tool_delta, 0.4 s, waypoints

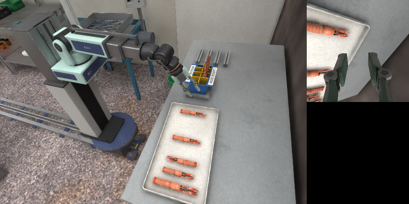R 98 645 643, 52 82 -22, 85 -48 22, 33. Base. Camera 799, -11 73 67, 99 15 0

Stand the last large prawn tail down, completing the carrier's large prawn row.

R403448528535507569503
